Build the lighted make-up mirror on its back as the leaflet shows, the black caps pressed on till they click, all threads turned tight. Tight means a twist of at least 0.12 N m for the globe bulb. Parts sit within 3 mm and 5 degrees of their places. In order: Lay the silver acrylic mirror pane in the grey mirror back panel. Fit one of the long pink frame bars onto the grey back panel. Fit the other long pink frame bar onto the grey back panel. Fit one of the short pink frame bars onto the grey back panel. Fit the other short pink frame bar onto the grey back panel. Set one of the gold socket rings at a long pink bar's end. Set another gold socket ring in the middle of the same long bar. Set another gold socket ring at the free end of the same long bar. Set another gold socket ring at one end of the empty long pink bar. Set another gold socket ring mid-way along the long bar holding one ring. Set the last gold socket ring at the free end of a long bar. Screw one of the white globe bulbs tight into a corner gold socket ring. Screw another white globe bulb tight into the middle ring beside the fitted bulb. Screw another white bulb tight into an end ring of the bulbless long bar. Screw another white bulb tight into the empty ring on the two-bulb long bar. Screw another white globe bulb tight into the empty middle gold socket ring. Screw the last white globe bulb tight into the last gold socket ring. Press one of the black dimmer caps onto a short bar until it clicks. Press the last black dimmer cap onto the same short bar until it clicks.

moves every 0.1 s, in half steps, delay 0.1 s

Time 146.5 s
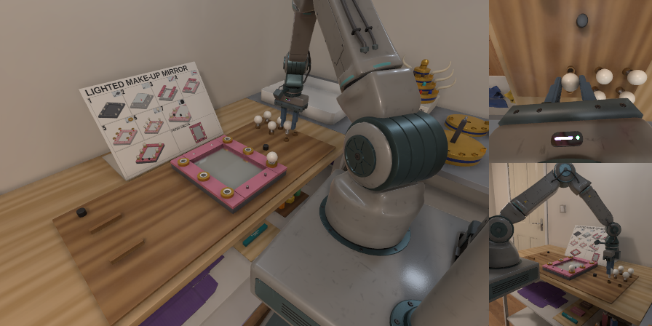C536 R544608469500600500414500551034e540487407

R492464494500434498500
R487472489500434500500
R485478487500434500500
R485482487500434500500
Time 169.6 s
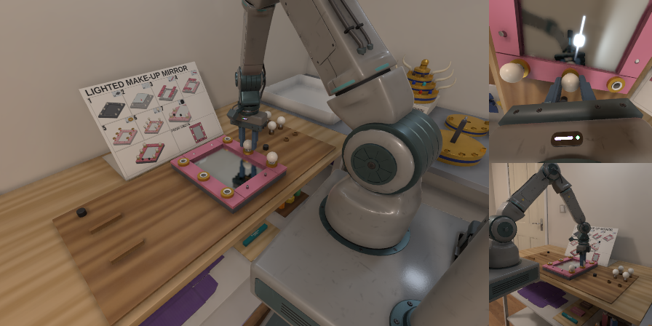C536 R505613438500600500417500556033e515482388

R500498500500618500500
R500498500500618502500
R500498500500618500500
R500498500500616500500
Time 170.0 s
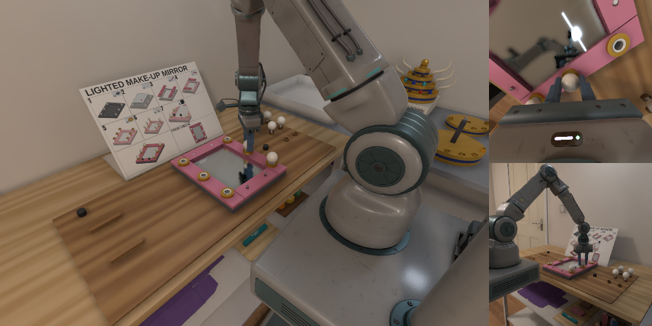C536 R506613438500600500496500600033e505485382

R500498500500616500500
R500498500500618500500
R500498500500618500500
R500498500498618500500
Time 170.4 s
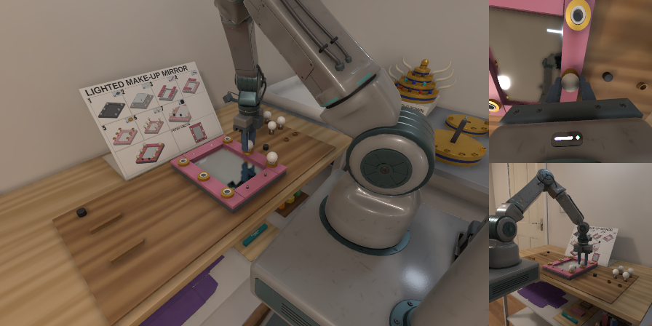C536 R505613437500600500570500571033e497489378

R500500500498616500500
R500500500500596500504
R500500500500568500500
R502500498500546500500
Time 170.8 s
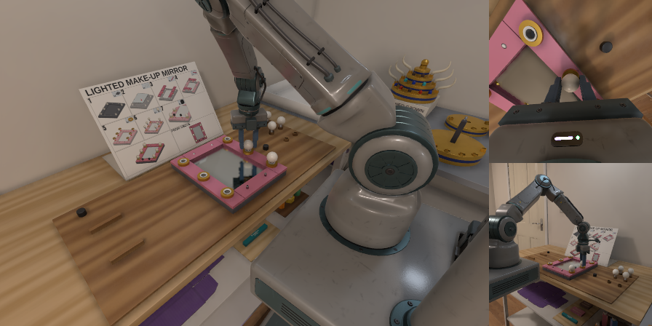C536 R505613438500600500600500508034e491494374

R500500500500532500500
R500500500500518500500
hold
R500500500500502500504
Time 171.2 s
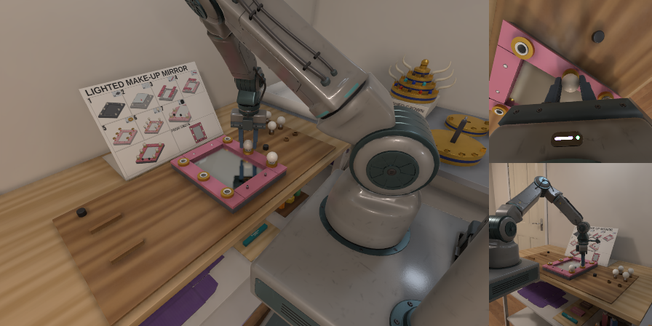C536 R505613438500600500599500490033e490495374

hold
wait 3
R500500500500502500515
hold
hold
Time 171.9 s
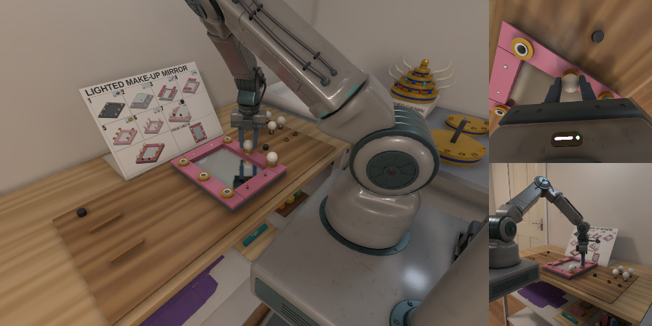C536 R505613438500600500599500490047e490495374

hold
R502492500
R502474500
R500462498
R500462498
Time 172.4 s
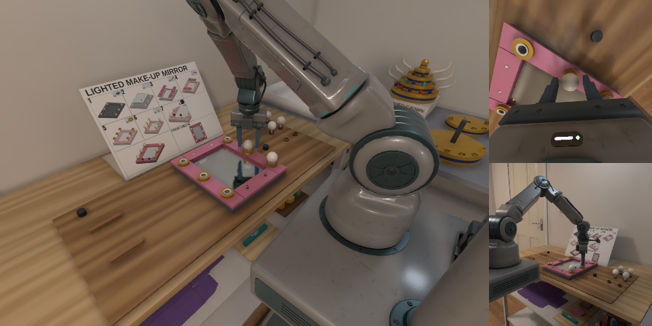C536 R506609438500600500599500489048e491492372

R500472500
hold
hold
R500500500
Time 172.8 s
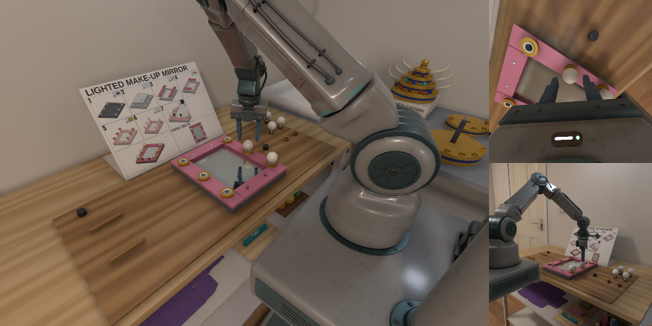C536 R505605438500600500599500489048e491491370

hold
R500496502500494500500
R507482511500470500500
R514470526500442500500
R527474549500416500500
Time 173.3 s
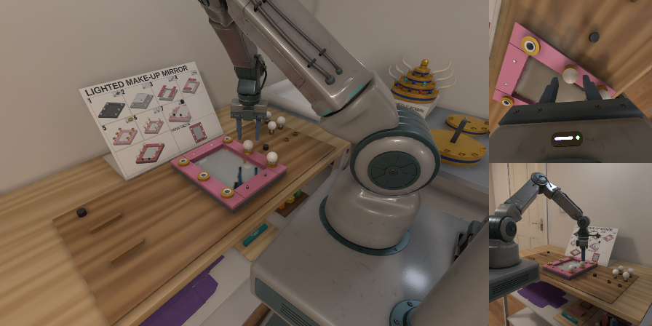C536 R506604438500600500600500497048e492490371

R536488570500400500500
R543498581502392500500
R545500582502390500500
R545498580502390500500
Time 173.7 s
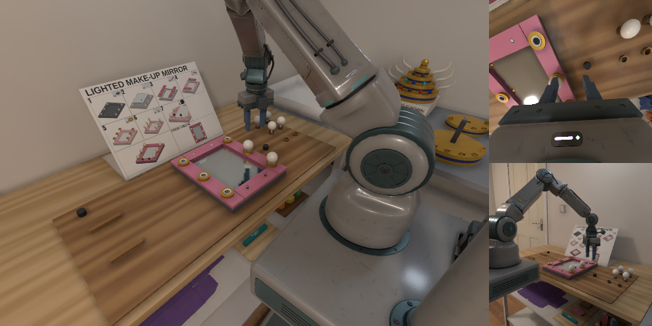C536 R514600453500600500575500566048e505487385

R545500582500390500500
R545500582500390500500
R545500580502390500500
R539504575502390500500
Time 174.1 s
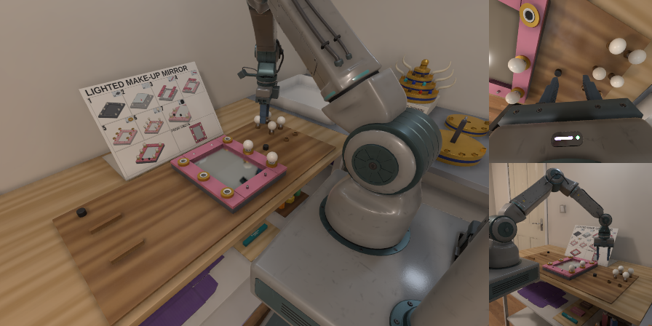C536 R523600469500600499508501600048e517491399

R535514566502394500500
R527532549500410500500
R517542531500430500500
R507538513500456500500
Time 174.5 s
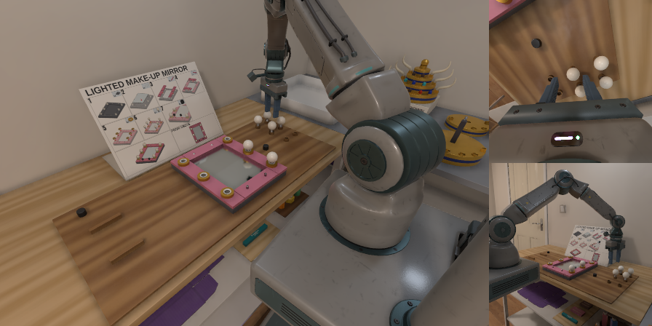C536 R530605481500600499443501582048e526497409

R503522503502478500500
R500508500502492502500
R500504500
hold
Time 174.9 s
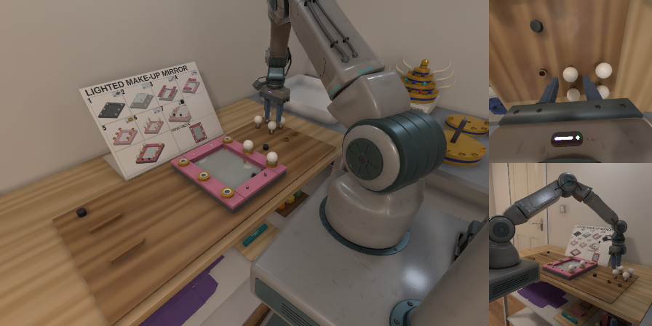C536 R530609482500600500431500572048e527498411

hold
hold
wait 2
R500522500
R500544500498500498500
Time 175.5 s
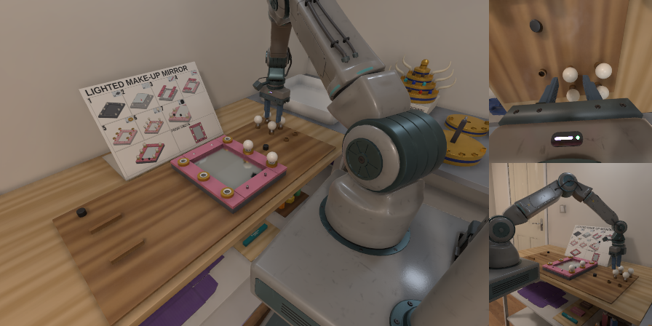C536 R530609482500600500431500572048e527499411

R502550500
R500534500
R502516498
hold
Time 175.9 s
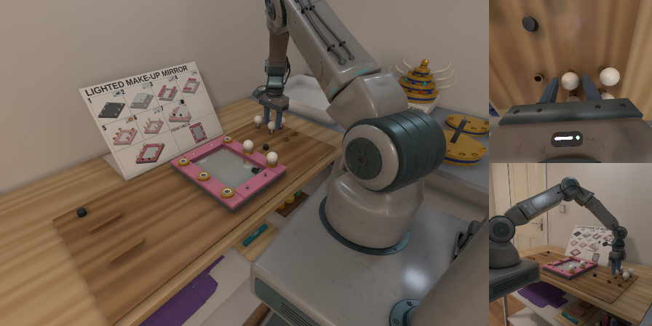C536 R530618482500600499431501572048e526503414

hold
R500500500500500500484
hold
hold
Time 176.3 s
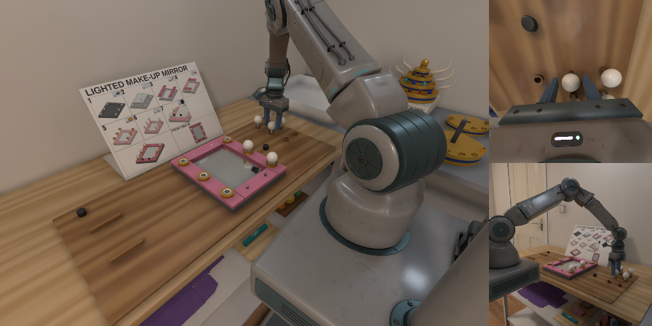C536 R530618482500600499431501572034e526503414

hold
hold
R500500500502500500497
hold
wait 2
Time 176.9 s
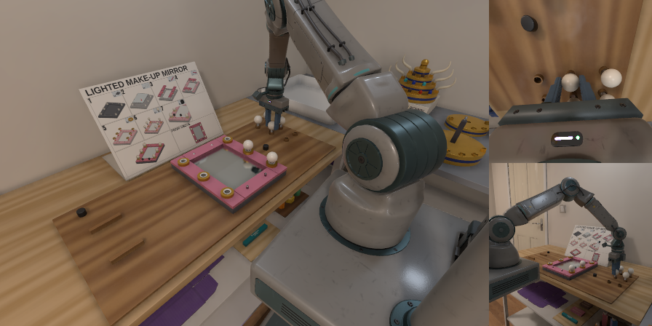C536 R530618482501600500431500572034e526503414

R500470502500488500500
R500440500500472500500
R495424495500454502500
R487432489500440500500e512456473
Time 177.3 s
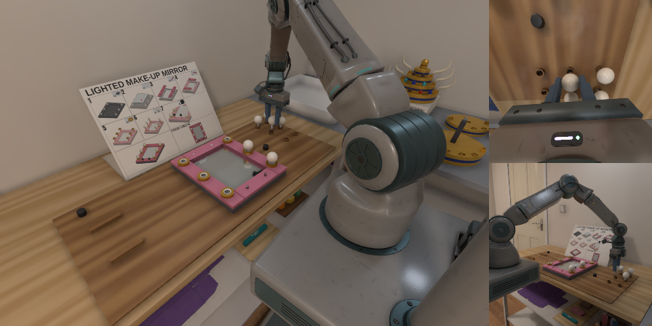C536 R530610482501600500422500563034e527500412

R478448486500434500500e507464476
R473464479500432500500
R470478474500432500500
R465488471500432500500
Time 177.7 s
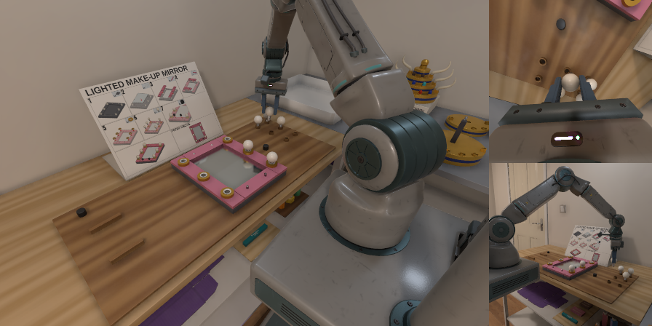C536 R525600478500600500401500516034e530490406

R460494468500432500500
R458498466500432500500
R455498465500432500500
R455500463500432500500
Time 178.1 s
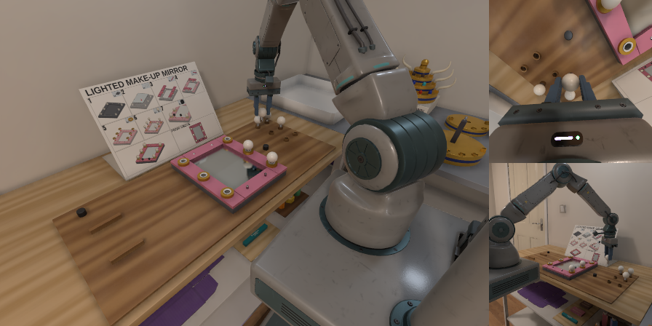C536 R518599473500600500403500474034e531487404

R453500465500432500500
R455500465500432500500
R455500465500432500500
R457500465500432500500
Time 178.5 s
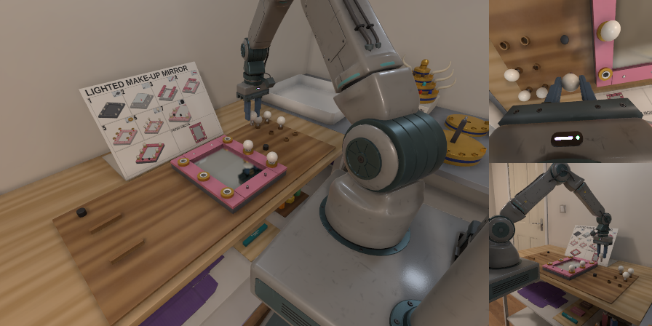C536 R509600465500600500427500432034e530485401

R455500465500432500500
R455500465500432500500
R455500463500432500500
R457500465502432500500
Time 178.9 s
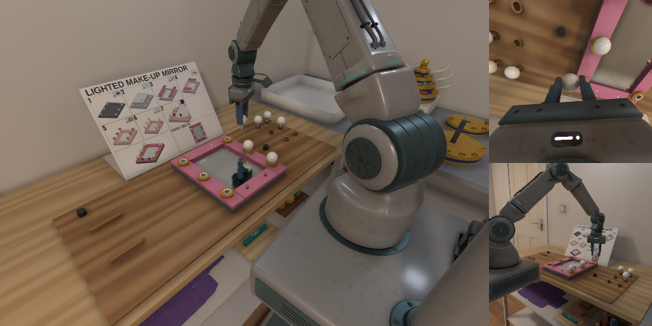C536 R498600457500600500473500404034e530483399

R457500465502432500500
R455500465500432500500
R455498465500432500500
R455498465500432500500
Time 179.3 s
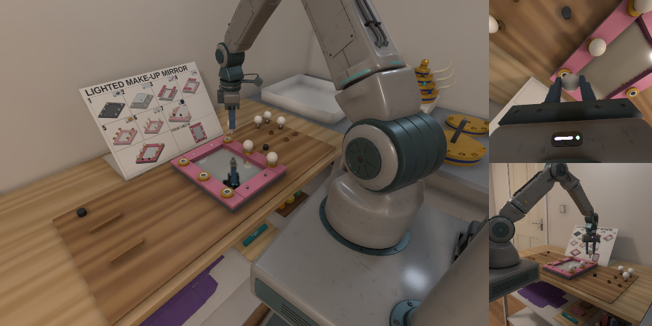C536 R489600450500600500521500402034e530482398

R455500463500432500500
R455500463500432500500
R455500465500432500500
R455500465500432500500
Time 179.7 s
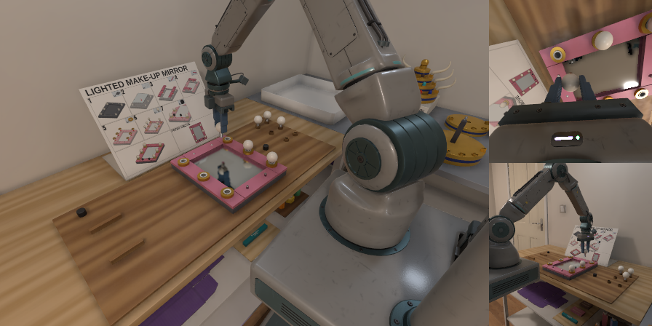C536 R480599443500600500564500423034e528482398

R455500465500432500500
R457500465500432500500
R457500465500432500500
R455500465500432500500
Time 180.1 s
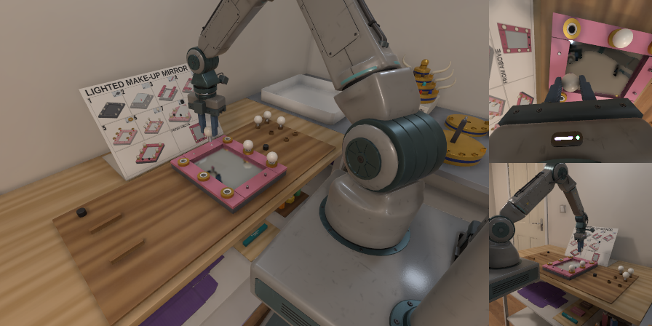C536 R471599436500600500592500462034e527484398

R453500465500432500500
R455500465500432500500
R457500465500432502500
R457500465500432502500
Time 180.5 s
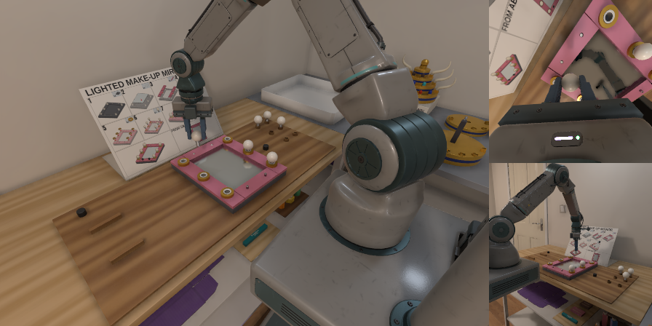C536 R462600429500600500600500509034e524486399

R458502466500432500500
R460508468500434500500
R468520474500438500500
R478528482500444500500
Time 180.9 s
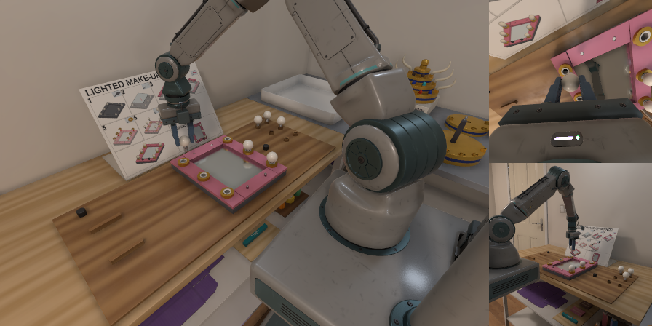C536 R454601423500600500587500549034e522489401

R488528490500462500500
R495520495500480500500
R500510498500492502500
hold
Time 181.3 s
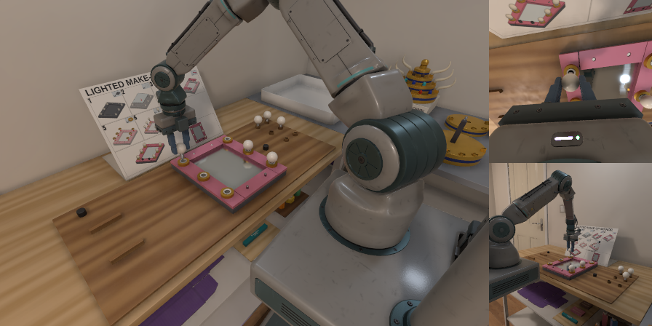C536 R452606421500600500573500568034e520493404

R500502502500500500500
hold
R500500500
hold
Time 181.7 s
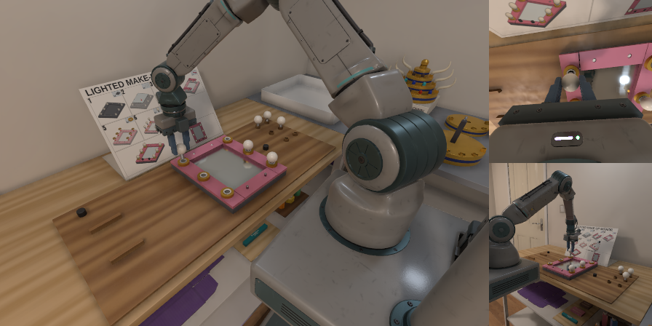C536 R452606422500600500573500568034e520494404

hold
R502504500
R502508502
R502512502
R500512502
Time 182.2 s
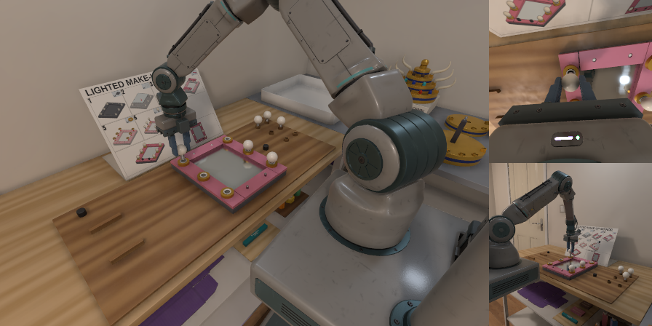C536 R452607422500600500573500568034e520494404

R500518500
R500522500
hold
R500506500
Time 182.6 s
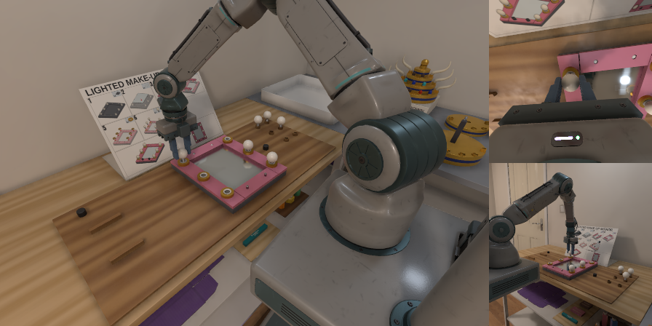C536 R452611422500600500573500568034e519496405

R500502500
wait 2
R500502500500546500500
R500502500500592500500
R500502500500616500500
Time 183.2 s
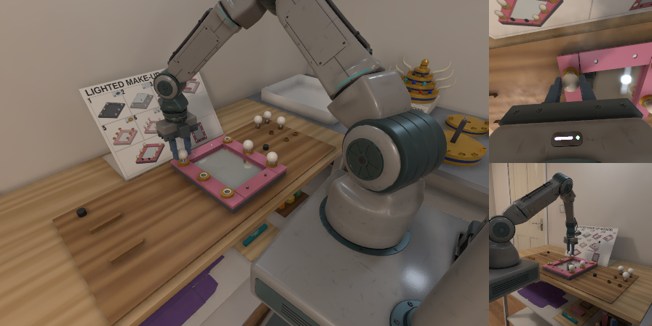C536 R452611422500600500579500561034e518495404

R500502500498618500500
R500502500498620500500
R500502500500620500500
R500502500500618498500
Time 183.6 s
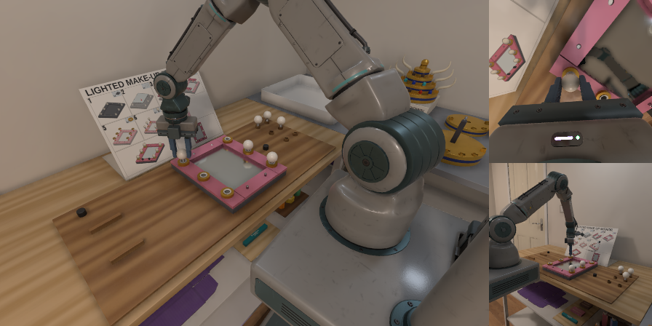C536 R452611422500600500596500473034e511491396

R500502500500618498500
R500502500500618500500
R500502500500618500500
R500502500498618500500
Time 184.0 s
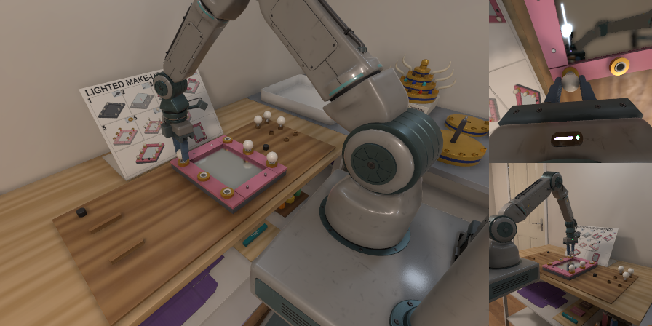C536 R452611422500600500545500411034e506489389

R500502500498618500500
R498502500500618500500
R498502500500618498500
R498502502498618500500
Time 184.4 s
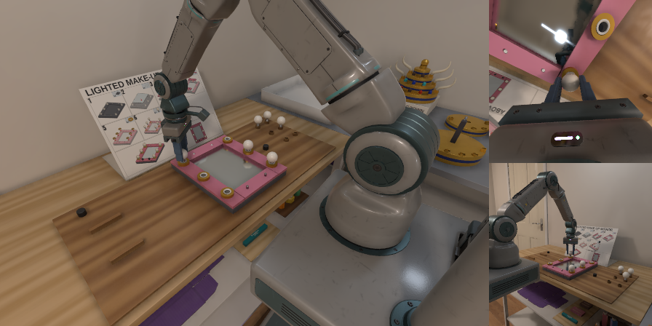C536 R452611422500600500475500403034e502489384

R498502502498618500500
R498502502500620500500
R498502502500620500500
R498502502500618500500
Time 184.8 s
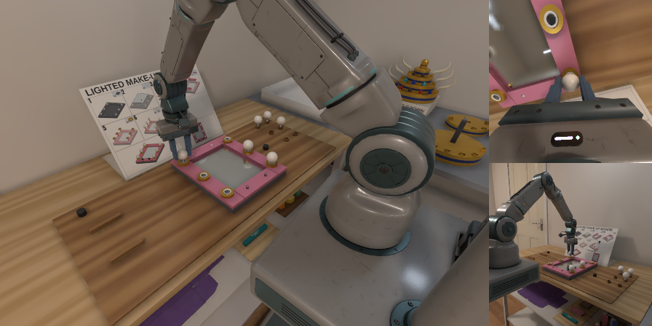C536 R453611421500600500411500454034e496490377

R498502500498618500500
R498502500500618500500
R498502502500618500500
R500502502500618500500
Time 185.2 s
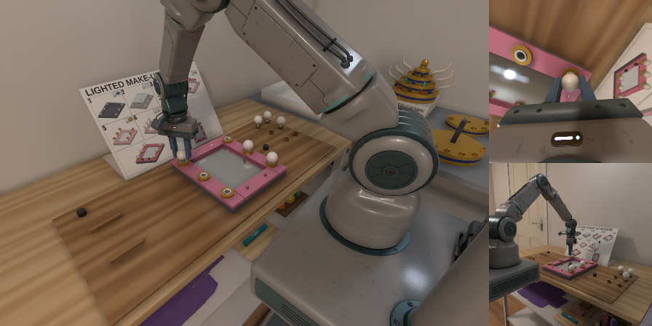C536 R452611421500600500406500534034e491492370

R500502502500618500500
R500502502500618500500e469522462
R498504502500618500500
R498504502500618500500
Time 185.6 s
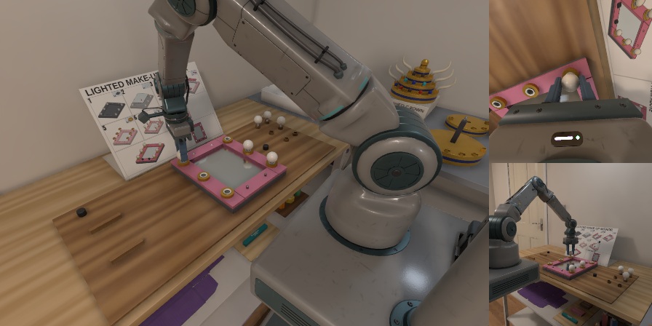C536 R452611421500600500471500596034e483496361

R498504502500618500500
R498504502500618500500
R500504502500618500500
R500504502498618500500
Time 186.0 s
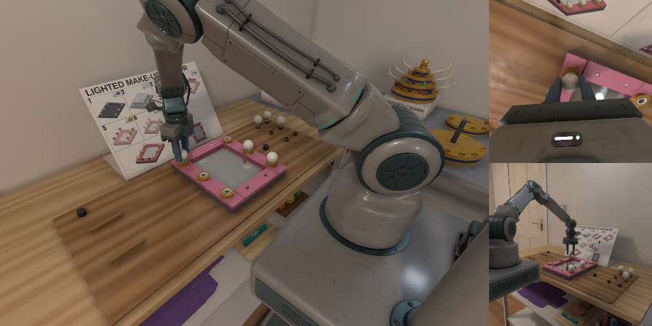C536 R452611421500600500542500591034e480499356

R498504502498612500500
R498504502500572500500
R498504502500530500500
hold
